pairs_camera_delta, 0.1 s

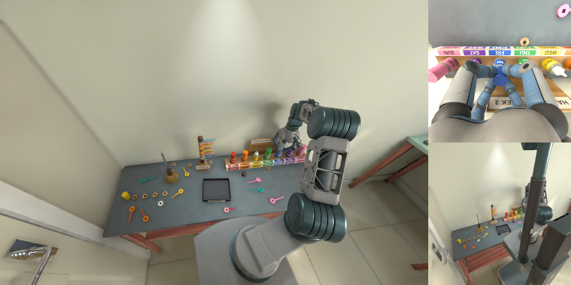R 396 32 886, 0 68 74, -80 -45 41, 20, tips 0 -19 156, 20 0 157, 0 20 156, -19 0 157. Base. Camera 788, 0 -68 -73

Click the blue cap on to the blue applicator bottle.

position x=+0 y=+6 z=+5 rotation rx=-0.1 ry=+0.0 rz=+0.0 grip=-15 thumb thumb_x=+0 thumb_y=+31 thumb_z=-22 index index_x=-47 index_y=+0 index_z=-40 middle middle_x=+0 middle_y=-45 middle_z=-38 ring ring_x=+47 ring_y=+0 ring_z=-40
